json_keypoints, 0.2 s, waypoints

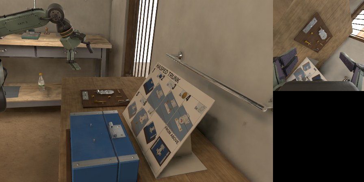R 549 375 1023, 49 16 -85, 59 66 47, 120. Base. Camera 463 -650 1298, 31 87 -38, 95 -30 10
{"arm": {"points": [490.1, 355.5, 1125.7, 508.2, 329.1, 990.5, 590.7, 421.2, 1055.9]}, "base": [0.0, 0.0, 0.000]}

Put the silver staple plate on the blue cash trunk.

{"arm": {"points": [493.0, 371.3, 1121.1, 527.4, 326.9, 994.1, 585.6, 443.0, 1046.4]}, "base": [0.0, 0.4, 0.000]}
